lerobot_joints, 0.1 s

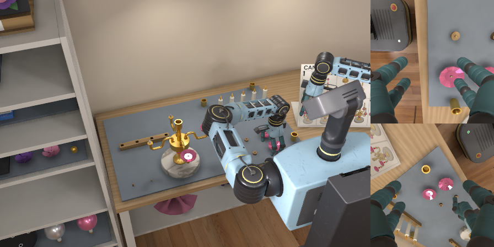R joints 113 57 -102 108 104 -88 -94, 462 -219 239, 5 8 -100, -81 59 0, 88, tips 19 -52 131, 19 52 132, -19 51 131, -19 -52 132. L joints 95 6 -104 88 -84 76 81, 422 -50 100, 0 0 -100, 100 0 0, 70, tips 19 43 131, 19 -43 131, -19 -43 131, -19 43 131. Torso joints 645. Base. Camera -556 616 1285, 70 -21 -68, -30 -95 -3
{"right_j1.pos": 112.8, "right_j2.pos": 57.0, "right_j3.pos": -102.0, "right_j4.pos": 107.8, "right_j5.pos": 104.4, "right_j6.pos": -87.6, "right_j7.pos": -94.1, "right_grip.pos": 79, "right_thumb_x.pos": 18.8, "right_thumb_y.pos": -52.4, "right_thumb_z.pos": 131.1, "right_index_x.pos": 18.6, "right_index_y.pos": 52.2, "right_index_z.pos": 131.6, "right_middle_x.pos": -18.6, "right_middle_y.pos": 51.4, "right_middle_z.pos": 130.8, "right_ring_x.pos": -18.6, "right_ring_y.pos": -52.2, "right_ring_z.pos": 131.6, "left_j1.pos": 95.0, "left_j2.pos": 6.1, "left_j3.pos": -104.4, "left_j4.pos": 88.1, "left_j5.pos": -84.5, "left_j6.pos": 76.1, "left_j7.pos": 80.7, "left_grip.pos": 63, "left_thumb_x.pos": 18.5, "left_thumb_y.pos": 43.2, "left_thumb_z.pos": 131.0, "left_index_x.pos": 18.6, "left_index_y.pos": -43.2, "left_index_z.pos": 131.1, "left_middle_x.pos": -18.6, "left_middle_y.pos": -42.9, "left_middle_z.pos": 130.9, "left_ring_x.pos": -18.6, "left_ring_y.pos": 43.5, "left_ring_z.pos": 131.0, "t1.pos": 645.3, "forward.pos": 0.0, "left.pos": 0.0, "turn_left.pos": 0.0}

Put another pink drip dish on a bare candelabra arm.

{"right_j1.pos": 112.4, "right_j2.pos": 56.8, "right_j3.pos": -102.2, "right_j4.pos": 106.7, "right_j5.pos": 104.4, "right_j6.pos": -87.4, "right_j7.pos": -95.0, "right_grip.pos": 79, "right_thumb_x.pos": 18.8, "right_thumb_y.pos": -52.2, "right_thumb_z.pos": 131.1, "right_index_x.pos": 18.6, "right_index_y.pos": 52.7, "right_index_z.pos": 131.4, "right_middle_x.pos": -18.6, "right_middle_y.pos": 51.5, "right_middle_z.pos": 130.7, "right_ring_x.pos": -18.6, "right_ring_y.pos": -52.3, "right_ring_z.pos": 131.6, "left_j1.pos": 94.6, "left_j2.pos": 5.3, "left_j3.pos": -104.5, "left_j4.pos": 86.5, "left_j5.pos": -84.3, "left_j6.pos": 76.3, "left_j7.pos": 79.9, "left_grip.pos": 63, "left_thumb_x.pos": 18.5, "left_thumb_y.pos": 43.0, "left_thumb_z.pos": 131.0, "left_index_x.pos": 18.6, "left_index_y.pos": -43.2, "left_index_z.pos": 131.1, "left_middle_x.pos": -18.6, "left_middle_y.pos": -43.2, "left_middle_z.pos": 130.9, "left_ring_x.pos": -18.6, "left_ring_y.pos": 44.4, "left_ring_z.pos": 130.9, "t1.pos": 645.4, "forward.pos": 16.1, "left.pos": -19.2, "turn_left.pos": 0.1}
